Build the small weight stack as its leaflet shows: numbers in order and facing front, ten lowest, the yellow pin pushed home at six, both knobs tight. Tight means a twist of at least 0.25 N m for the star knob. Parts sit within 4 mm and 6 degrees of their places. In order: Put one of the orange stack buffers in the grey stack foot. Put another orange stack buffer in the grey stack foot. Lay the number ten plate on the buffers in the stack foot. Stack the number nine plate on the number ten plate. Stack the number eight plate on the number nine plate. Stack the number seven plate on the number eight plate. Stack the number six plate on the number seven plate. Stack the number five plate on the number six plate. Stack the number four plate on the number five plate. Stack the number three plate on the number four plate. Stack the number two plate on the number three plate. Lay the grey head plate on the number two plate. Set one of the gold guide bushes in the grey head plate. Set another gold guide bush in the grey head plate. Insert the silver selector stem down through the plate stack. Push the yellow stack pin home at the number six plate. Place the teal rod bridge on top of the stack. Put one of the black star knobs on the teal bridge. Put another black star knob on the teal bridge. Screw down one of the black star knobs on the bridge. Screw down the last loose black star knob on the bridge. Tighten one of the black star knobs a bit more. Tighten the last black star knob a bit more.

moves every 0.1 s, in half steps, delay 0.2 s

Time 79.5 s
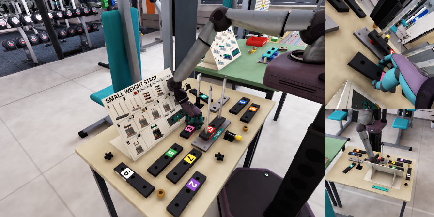C534 R531656441495599488581497442041t515517624i524573625m506573625r490540565l478539558e561536470

R502496501i497477493r500500497
R502492499t504541485m500479492l500500498
R505482497t504542485r500500497l500500498
R507470496
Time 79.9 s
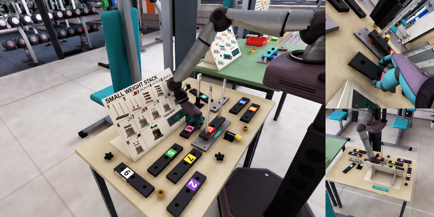C534 R531656441495599488581497442040t515518624i523572625m505572625r490540561l479540555e561536470

R513458491r500501497l500501498
R515452490
R515452490
R512462493r500501499l500501498
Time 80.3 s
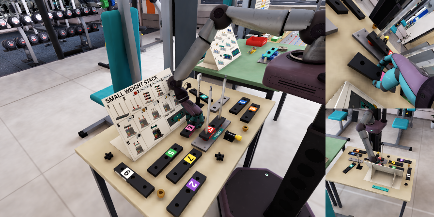C534 R531654440495599488581497442040t515517624i523572625m507572625r490540559l479540553e561533471

hold
R504486499
Rr499501499
hold
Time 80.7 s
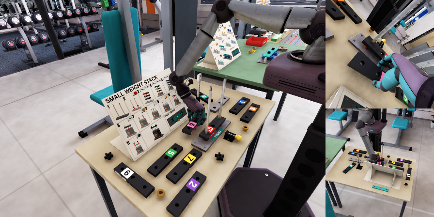C534 R533648439495599488581497441040t515517624i523572625m507572625r490542557l478542551e562527472

hold
R504480499
R504464499
R507434498500502500500e509450498
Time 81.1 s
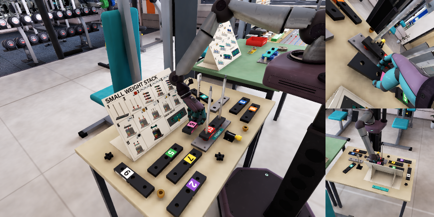C534 R533648439495599488581497442040t515517624i523572625m507572625r490542556l478542551e562527472

R509408496e517428499
R512380495500504500500e529406500
R514364496e540396499
R514352496500504500500e545392494
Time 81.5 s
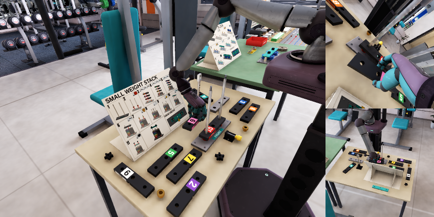C534 R534640438496599488581496441040t515517624i523572625m507572625r489542556l478542551e564520472

R514350494e551394490
R514348494500504500500e554396484
R516350494
R516348494500504500500
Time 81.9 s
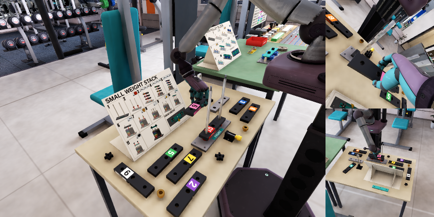C534 R536614437495599488579497439040t515517624i523572625m507572625r489542556l478542551e574497471

R516350494
R519358491500504500500
R529374485
R546404476501504498500
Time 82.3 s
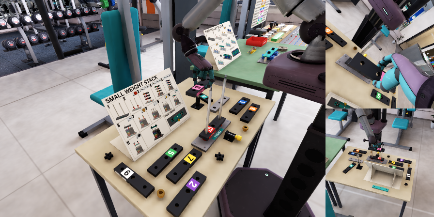C534 R538589436495599489578497438040t515517624i523572625m507572625r489542556l478542551e586481467

R561436468502504499500
R571474464
R568500465502502499500e529470477
R551512475e513484485
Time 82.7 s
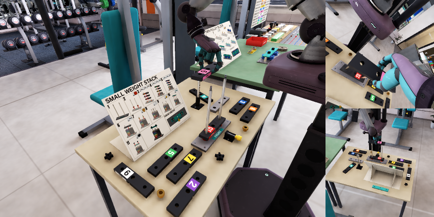C534 R545575432495599490577497436040t515517624i523572625m507572625r489542556l478542551e596471462

R532512484e503494490
R516506494
R507500498500502500500
hold
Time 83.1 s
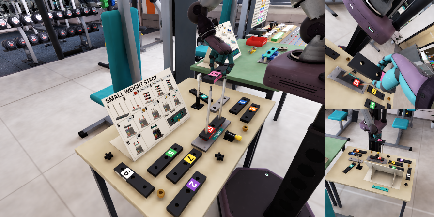C534 R553577428496599490576497436040t515517624i523572625m507572625r489542556l478542551e597469460

R504492499
hold
hold
hold
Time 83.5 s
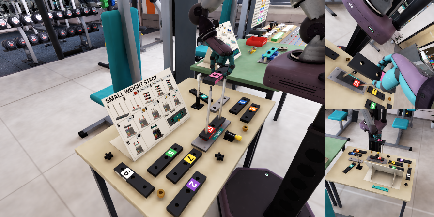C534 R553578428496599491576497435040t515517624i523572625m507572625r489542556l478542551e597469460

R504498499
R504504499
R504512499502500501500
R502516499
R502520501
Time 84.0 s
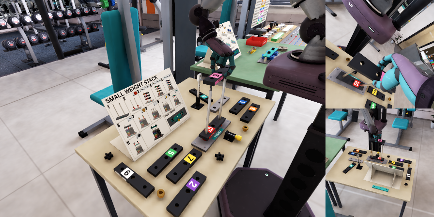C534 R554579428496599490576497435040t515517624i523572625m507572625r489542556l478542551e597469460

R504522501
R504524501
R504522499
R502522499
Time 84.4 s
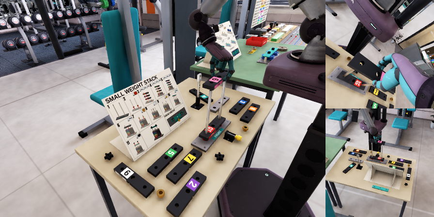C534 R554583428496600491576498435040t515517624i523572625m507572625r489542556l478542551e595471462

R502526499
R502536501
R504550501
R504570501
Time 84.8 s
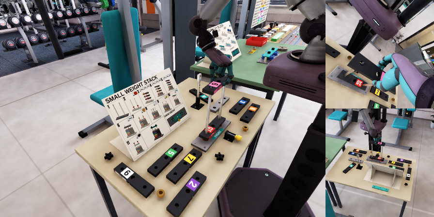C534 R554590428496600491576498435040t515517624i523572625m507572625r489542556l478542551e591475464

R504586501
R504600499
R504606501e441574518
R504608501e440578512
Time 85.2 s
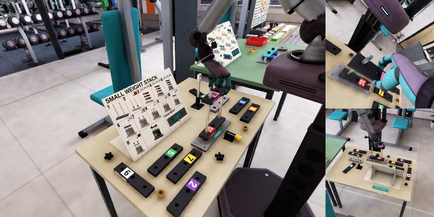C534 R553604428496600491576497435040t515517624i523572625m507572625r489542556l478542551e583485468

R504606499t504543484i499478494m498480493r500501500
R504606499
R504606501
R504598501
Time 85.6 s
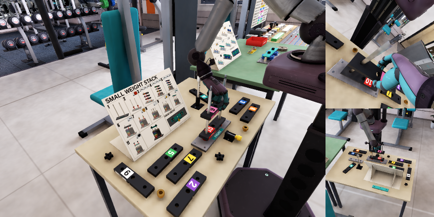C534 R553622428496600491576497435040t515517624i524572626m506572626r490543556l478542551e575495470

R504586501
R504562501
R504542501
R504522501
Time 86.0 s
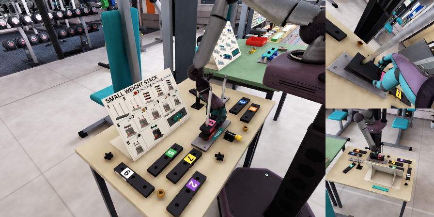C534 R553640428496600491576497435040t514518624i525572626m506572626r490543556l478542551e567512472

R504510501
hold
R502500499t504533491i497483496m500484495
R502500499t501512498i499494499m500494499
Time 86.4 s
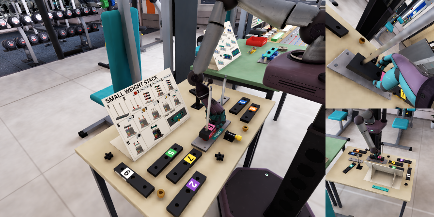C534 R554644428496600491576497435040t514517624i525572626m506572626r490543556l478542551e566516473

Rt500499500i500501500m500501500
Rt500497500i501503500m499503500
R502500501t500496500i501505500m499505500
Rt500492499i500511499m500511499r500498503l500499504
Rt501495499i499508499m501508499r500499503l500499503
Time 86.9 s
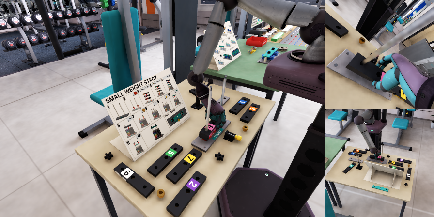C534 R554644428496600491576498435046t514514624i525575626m506575626r490543556l478542551e566516473

Rt501499500m501504500r500498507l501498506
Ri499500500r500500504l501499503
Rm500499500r500500504
Rt500501500r500500502l500500502
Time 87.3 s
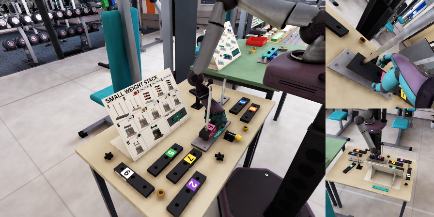C534 R554644428496600491576498435058t515510624i524583625m506583626r490541562l478540556e566516473

Rt500501500r500500502
Rr500500502
Rl501500502
Rr500499501
R502494501
R502488501
R502472499
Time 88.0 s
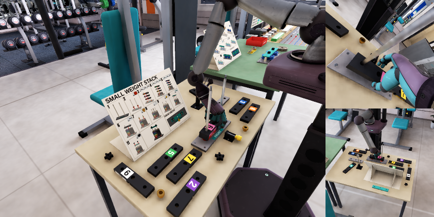C534 R554644428496600491576498435056t515511624i524582625m506582625r490541566l479539559e566516473

R502450499
R502424499e523434492
R504398499e534414489
R504378501e546400486
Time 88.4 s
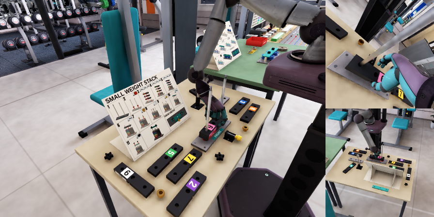C534 R553637428495600491576498435056t515511624i524582625m506582625r490540566l479539559e568510472

R502366501e556396485
R502358501e564396481
R502354499e572398475
R502352499e575402469
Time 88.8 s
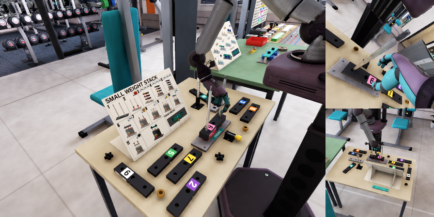C534 R553616428495600491576498435056t515511624i524582625m506582625r490540566l479539559e577492470

R502354499e576410466
R502360499e573420463
R502372499
R502394499
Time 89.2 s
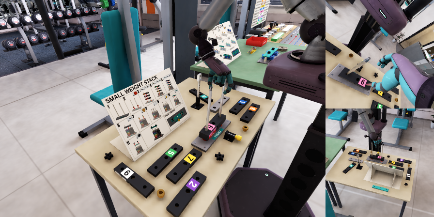C534 R554591428495600492576498435056t515511624i524582625m506582625r490540566l479539559e590476464

R502422501
R502452501
hold
hold
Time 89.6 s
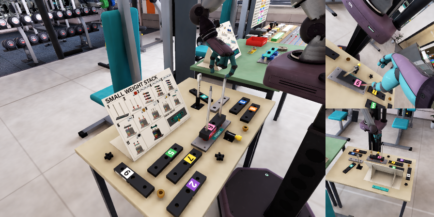C534 R554576428495600492576498435056t515511624i524582625m506582625r490540566l479539559e598468459

hold
hold
B498497500
B492490500
B484479500
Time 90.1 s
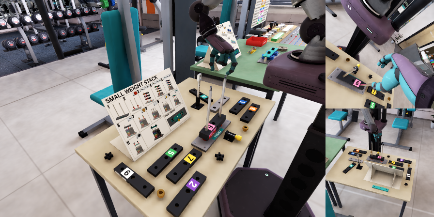C534 R554575428496600491576498435056t515511624i524582625m506582625r490540566l479539559e599468459

B476468500
B470459499
B465453499
B463450499
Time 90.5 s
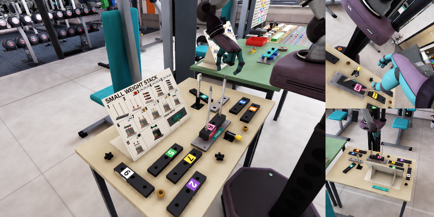C534 R566575428496600491576498435056t515511624i524582625m506582625r490540566l479539559e615468460

B463450500
B465453500
B469458500
B475466499
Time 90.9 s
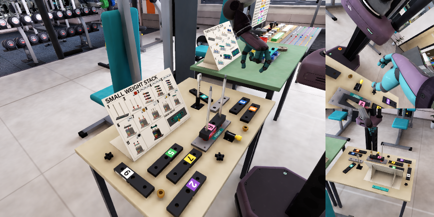C534 R593575430495600491576498435056t515511624i524582625m506582625r490540566l479539559e641468462

B482476500
B490487500
hold
R496500499
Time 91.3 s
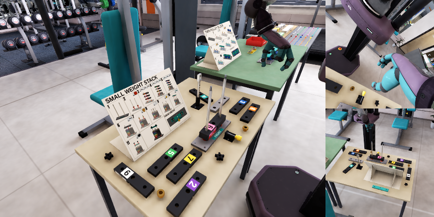C534 R610575431495600491576498435056t515511624i524582625m506582625r490540566l479539559e655468462

hold
hold
hold
R507510506t500497500i500503500m500503500
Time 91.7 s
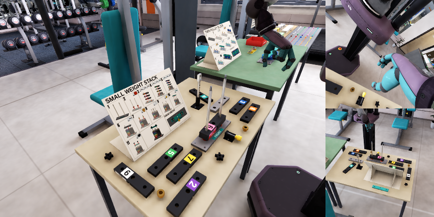C534 R609575431496600491576498435056t515511624i524582625m506582625r490540566l479539559e654468462

R506526514
R507552527
R510576538
R512600551
